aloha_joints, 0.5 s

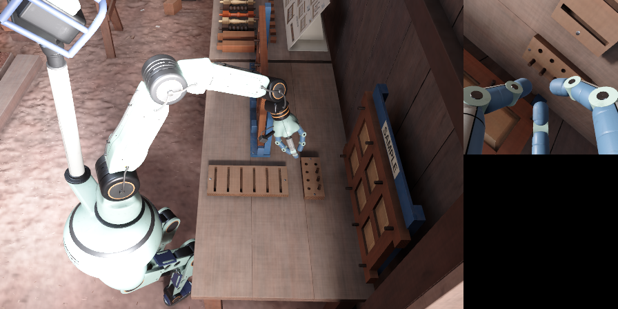R joints 17 16 94 -28 48 -54, 487 -257 183, 11 -46 -88, 61 73 -31, 23, tips 0 -20 146, 17 10 146, -16 10 146. Torso joints 164. Base. Camera -199 -757 1289, 37 46 -81, 77 -63 0
[0.303, 0.276, 1.643, -0.493, 0.844, -0.935, 0.16, 0.000, -0.020, 0.146, 0.017, 0.010, 0.146, -0.016, 0.010, 0.146, 0.164, 0.000, 0.000, 0.000]

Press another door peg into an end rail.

[0.417, 0.485, 1.330, -0.129, 0.976, -0.988, 0.16, 0.000, -0.019, 0.146, 0.017, 0.010, 0.146, -0.016, 0.009, 0.146, 0.164, 0.000, 0.000, 0.000]
